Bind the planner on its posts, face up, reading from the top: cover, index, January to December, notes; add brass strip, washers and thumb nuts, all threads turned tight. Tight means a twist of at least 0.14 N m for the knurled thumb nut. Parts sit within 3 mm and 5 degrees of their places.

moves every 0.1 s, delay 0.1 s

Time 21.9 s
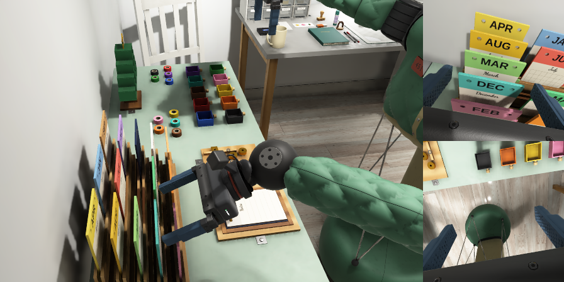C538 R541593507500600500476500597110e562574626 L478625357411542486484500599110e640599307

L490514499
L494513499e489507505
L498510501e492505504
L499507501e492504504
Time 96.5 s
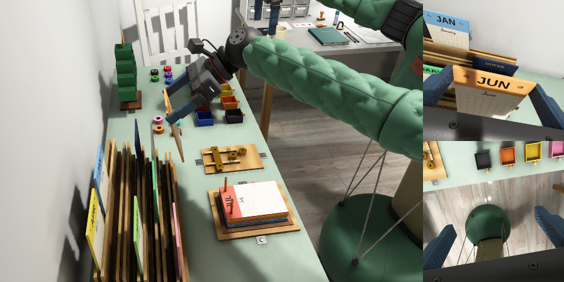C538 R541593508500600500476500597110e562574626 L476608420423562488484500599104e606573335

L510506494504500482500
L512507493503500481500
L514508492503500481500
L516511490503500481500
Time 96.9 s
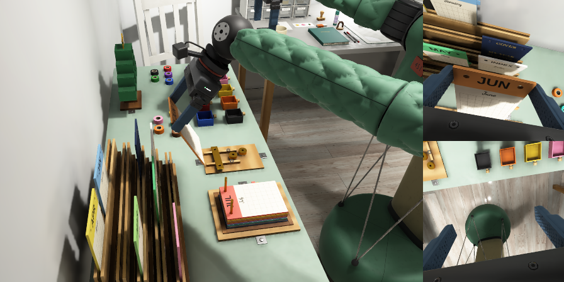C538 R541593508500600500476500597110e562574626 L480612418444582491485500599104e605571336

L518514489503500482500
L521516487503499482500
L523518486503499481500
L524519485504500481500
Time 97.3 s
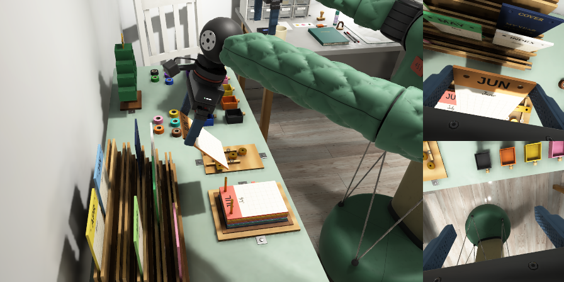C538 R541593508500600500476500597110e562574626 L488618413468594495484500599104e604572336

L525520485504500481500
L525519484503500482500
L525518484503500481500
L526519484503500481500
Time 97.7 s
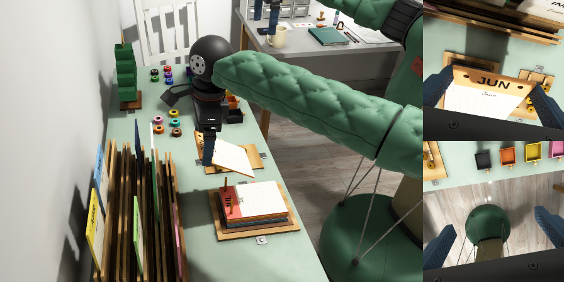C538 R541593508500600500476500597110e562574626 L498627406495600499484500599104e605577334

L525519485503500481500e495513502
L525518485503500481500e494513503
L524518485503500481500e494515503
L521522488503500483500
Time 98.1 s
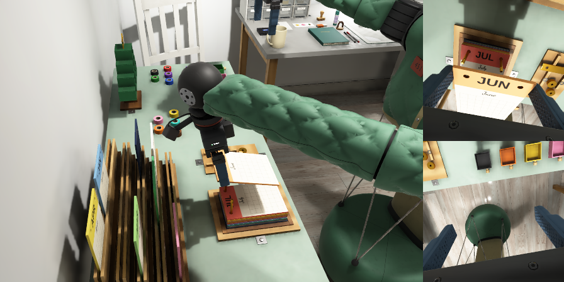C538 R541593508500600500476500597110e562574626 L508636400523597504484500599104e605581333

L515523491503500486500
L509521495502500490500
L504515498501500494500
L501506500
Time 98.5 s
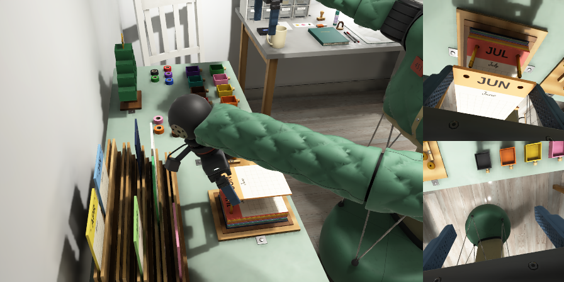C538 R541593508500600500476500597110e562574626 L513646396541591507484500599104e604588333

L501501500
hold
hold
hold
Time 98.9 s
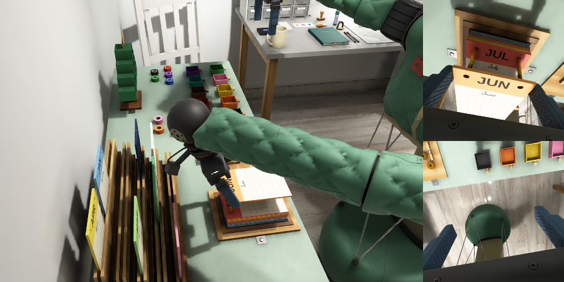C538 R541593508500600500476500597110e562574626 L513647396541591507484500599104e603589334

L501499500
L502501500
L502502500
L501503500
L501504500
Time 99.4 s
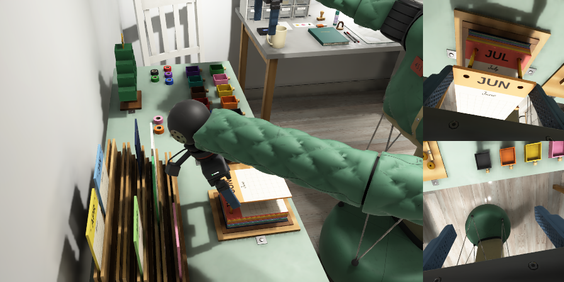C538 R541593508500600500476500597110e562574626 L513648396541591507484500599104e603589333

L501504500
hold
hold
hold
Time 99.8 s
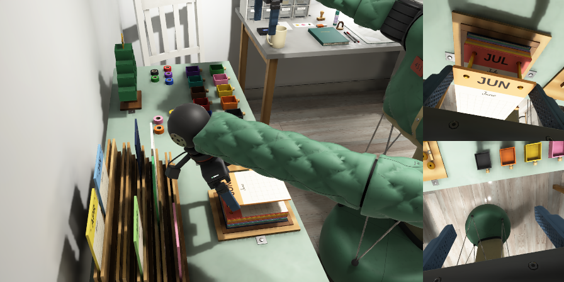C538 R541593508500600500476500597110e562574626 L513650396541591507484500599104e603590334

hold
L501499500500500499500
hold
hold
L502498500
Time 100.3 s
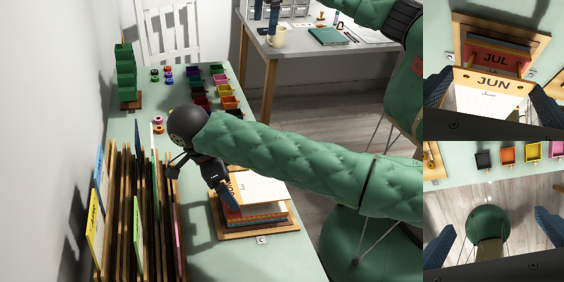C538 R541593508500600500476500597110e562574626 L513650396542590507484500599104e603591334

hold
hold
L501502500
L501507500
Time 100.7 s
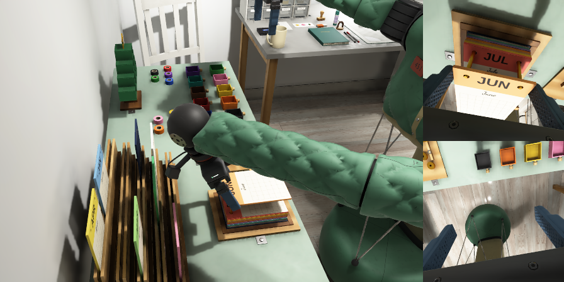C538 R541593508500600500476500597110e562574626 L513650397542590507484500599104e603591334

L501514499
L501518499e493509506
L501516500
L501509500
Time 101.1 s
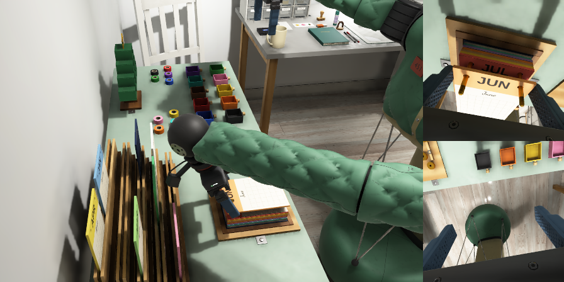C538 R541593508500600500476500597110e562574626 L513657396542590507484500599104e602593334

L501504500
hold
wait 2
L501498499500500501510
hold
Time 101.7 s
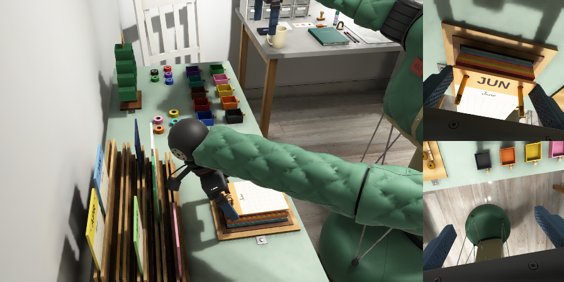C538 R541593508500600500476500597110e562575626 L513659397542590507484500599104e602594334

L502498500500500500500
hold
L501495500
L501489499500500501500
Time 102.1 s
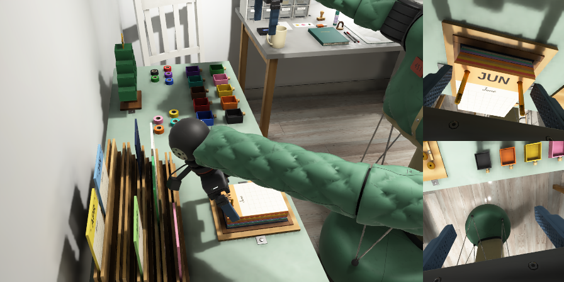C538 R541593508500600500476500597110e562575626 L513658397542591507484500599110e602594334

L501481500499500505500
L501474500498500510500
L501470500497500515500
L499469499497500518500
